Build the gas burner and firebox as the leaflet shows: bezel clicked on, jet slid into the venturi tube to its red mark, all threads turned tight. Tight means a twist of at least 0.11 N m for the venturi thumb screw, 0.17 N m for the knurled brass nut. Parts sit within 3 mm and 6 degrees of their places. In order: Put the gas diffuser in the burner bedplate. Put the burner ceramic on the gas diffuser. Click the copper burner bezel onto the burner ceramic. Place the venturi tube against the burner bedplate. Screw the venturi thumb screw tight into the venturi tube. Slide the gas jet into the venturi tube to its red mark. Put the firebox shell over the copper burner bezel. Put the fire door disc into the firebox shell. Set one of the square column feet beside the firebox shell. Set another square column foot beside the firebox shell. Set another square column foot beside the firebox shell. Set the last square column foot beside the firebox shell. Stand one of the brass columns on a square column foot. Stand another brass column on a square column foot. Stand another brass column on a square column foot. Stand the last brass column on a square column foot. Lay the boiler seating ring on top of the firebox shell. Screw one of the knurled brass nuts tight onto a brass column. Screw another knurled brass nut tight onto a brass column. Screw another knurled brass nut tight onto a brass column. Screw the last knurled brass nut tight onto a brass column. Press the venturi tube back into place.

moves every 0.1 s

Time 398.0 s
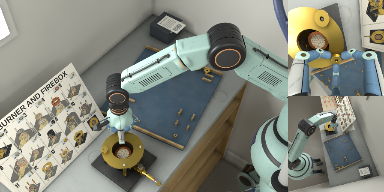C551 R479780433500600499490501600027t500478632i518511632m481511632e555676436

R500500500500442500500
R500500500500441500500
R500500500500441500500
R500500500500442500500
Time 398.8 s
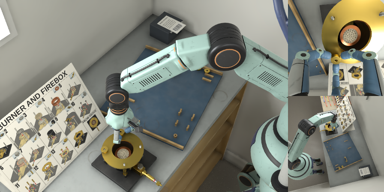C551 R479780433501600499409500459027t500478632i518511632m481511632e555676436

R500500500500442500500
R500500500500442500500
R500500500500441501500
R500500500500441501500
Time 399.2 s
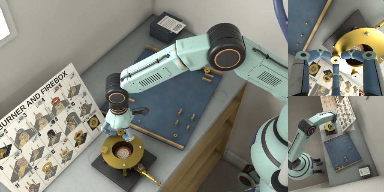C551 R479780433501600499474499403027t500478632i518511632m481511632e555676436

R500500500500442500500
R500500500500442500500
R500501500500442500500
R500500500500443501500
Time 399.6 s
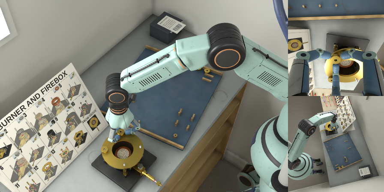C551 R479780433501600499559498420027t500478632i518511632m481511632e554676436

R500500500500442501500
R500500500500445500500t500505500i496498500m504498500
R500500500500467500500
R500500500500488500500t500505500i496498500m504498500
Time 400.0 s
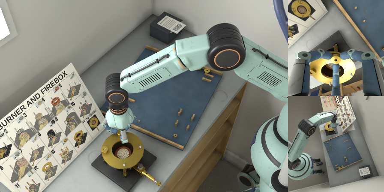C551 R479780433501600499597499477023t500481632i517510632m483510632e554676436

Rt500500499i499499499m501499499
Rt500502497i496497496m504498496
Rt500505496i493495494m508496494
R500500500500505500500m507496495
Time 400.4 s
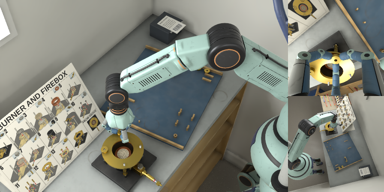C551 R479780433501600499598499481020t500482632i515509631m485509631e554676436

R500499500500525500500t500506497i493495496m507496496
R500499500500546500500
R500499500500557500500
R500499500500559500500
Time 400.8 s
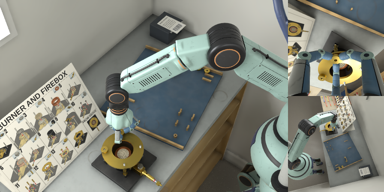C551 R479780433501600499571499429019t500482632i515509631m485509631e555676436

R500499500500558500500
R500499500500558499500
R500499500500559499500
R501500500500558500500
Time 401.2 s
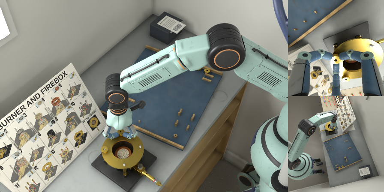C551 R479780433501600499500499400019t500482632i515509631m485509631e554676436

R501499500500558500500
R501499500500557499500
R501500500500558500500m506494496
R501500500500558500500
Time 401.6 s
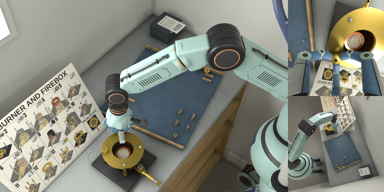C551 R479780433501600499422500437019t500482632i515509631m485509631e554676436

R501499500500558500500
R501500500500559500500
R501500500499558500500
R501499500499557500500
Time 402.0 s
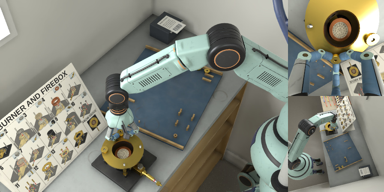C551 R479780433500600499405501532019t500482632i514509632m485509632e554676436

R501499499500558499500
R501500499500558499500
R501500499500558500500
R501500499500558500500
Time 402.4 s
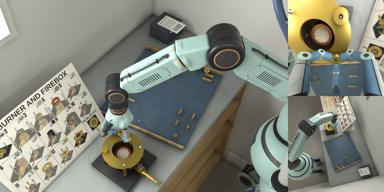C551 R479780433501600499464501593019t500482632i515509632m485509632e554676436

R501500499500558500500
R501500499500559500500
R500500499500559500500
R500500499500558500500
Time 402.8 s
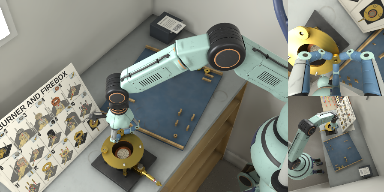C551 R479780433501600499551501586019t500482632i515509632m485509632e554676436

R500500499500558500500
R500500499500554499500
R500500499500534499500
R500500500500511500500
